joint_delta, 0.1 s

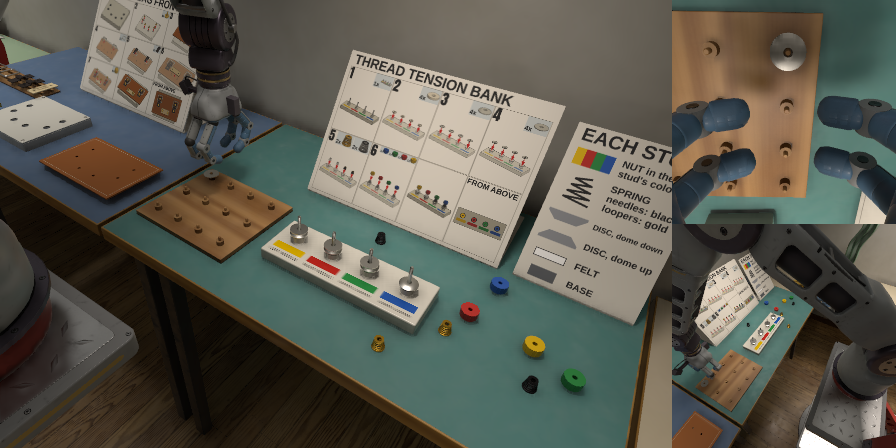R joints -20 50 101 0 30 19, 704 193 85, -1 0 -100, 100 1 -1, 39, tips 18 -27 130, 18 28 131, -18 27 131, -18 -27 130. Torso joints 573. Base. Camera 120 -429 575, 68 40 -62, 55 -84 6

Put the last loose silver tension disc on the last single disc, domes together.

R485528479505491511499t500500500i500501500m500500500r500500500 B500500500
